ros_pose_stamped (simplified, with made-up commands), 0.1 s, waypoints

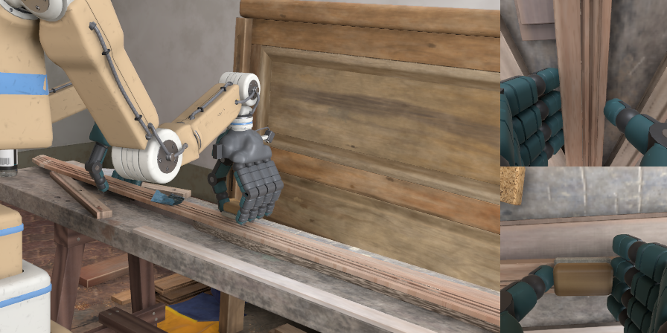R 578 -189 69, 5 -5 -100, -4 -100 4, 65, tips 0 -47 180, 43 44 183, 14 44 183, -14 44 183, -43 44 183. L 565 236 40, 5 0 -100, -100 1 -5, 49, tips 0 39 180, 43 -36 183, 14 -36 183, -14 -36 183, -43 -36 183. Camera -546 -1123 505, 76 61 -23, 64 -77 6
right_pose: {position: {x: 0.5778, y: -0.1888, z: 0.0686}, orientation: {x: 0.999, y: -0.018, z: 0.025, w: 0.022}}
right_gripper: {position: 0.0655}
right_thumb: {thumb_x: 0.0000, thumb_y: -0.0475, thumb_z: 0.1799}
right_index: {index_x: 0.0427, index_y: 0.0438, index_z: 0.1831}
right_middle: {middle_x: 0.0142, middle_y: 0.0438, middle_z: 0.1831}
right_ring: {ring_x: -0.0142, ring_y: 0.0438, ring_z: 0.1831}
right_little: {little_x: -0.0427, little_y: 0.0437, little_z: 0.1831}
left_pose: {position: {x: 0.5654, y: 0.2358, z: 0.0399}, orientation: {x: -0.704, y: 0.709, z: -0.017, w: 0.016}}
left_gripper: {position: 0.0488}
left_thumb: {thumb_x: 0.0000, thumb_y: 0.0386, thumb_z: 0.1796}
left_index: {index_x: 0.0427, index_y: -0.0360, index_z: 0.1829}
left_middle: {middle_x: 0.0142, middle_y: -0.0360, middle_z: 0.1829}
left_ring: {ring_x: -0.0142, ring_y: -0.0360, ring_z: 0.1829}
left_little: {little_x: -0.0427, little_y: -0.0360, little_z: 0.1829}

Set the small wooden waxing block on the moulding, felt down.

right_pose: {position: {x: 0.5789, y: -0.1897, z: 0.0681}, orientation: {x: 0.999, y: -0.016, z: 0.028, w: 0.022}}
right_gripper: {position: 0.0507}
right_thumb: {thumb_x: 0.0000, thumb_y: -0.0343, thumb_z: 0.1781}
right_index: {index_x: 0.0427, index_y: 0.0375, index_z: 0.1822}
right_middle: {middle_x: 0.0142, middle_y: 0.0363, middle_z: 0.1822}
right_ring: {ring_x: -0.0142, ring_y: 0.0375, ring_z: 0.1822}
right_little: {little_x: -0.0427, little_y: 0.0375, little_z: 0.1822}
left_pose: {position: {x: 0.5654, y: 0.2352, z: 0.0405}, orientation: {x: -0.702, y: 0.712, z: -0.017, w: 0.016}}
left_gripper: {position: 0.0340}
left_thumb: {thumb_x: 0.0000, thumb_y: 0.0271, thumb_z: 0.1771}
left_index: {index_x: 0.0427, index_y: -0.0313, index_z: 0.1820}
left_middle: {middle_x: 0.0142, middle_y: -0.0311, middle_z: 0.1820}
left_ring: {ring_x: -0.0142, ring_y: -0.0303, ring_z: 0.1820}
left_little: {little_x: -0.0427, little_y: -0.0302, little_z: 0.1820}
